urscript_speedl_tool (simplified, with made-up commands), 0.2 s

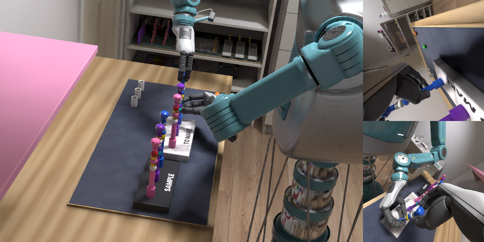R 84 742 1604, 0 100 1, 1 1 -100, 32, tips 15 23 124, 21 70 125, 4 70 126. L 87 858 1602, -92 37 11, -12 1 -99, 4, tips 13 -38 124, 19 -58 125, 2 -57 126. Base. Camera 939, 5 49 87, 99 -10 0

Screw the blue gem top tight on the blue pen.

right: speedl(in_tool([0.001, -0.002, -0.001, 0.00, 0.00, -1.96]), a=5)
right: rq_move(171)
right: set_thumb([0.000, 0.000, 0.000])
right: set_index([0.000, 0.000, 0.000])
right: set_middle([0.000, 0.000, 0.000])
left: speedl(in_tool([0.000, 0.000, 0.000, 0.00, 0.00, 0.00]), a=5)
left: rq_move(255)
left: set_thumb([0.000, 0.000, 0.000])
left: set_index([0.000, 0.000, 0.000])
left: set_middle([0.000, 0.000, 0.000])
set_base([0.000, 0.000, 0.00])
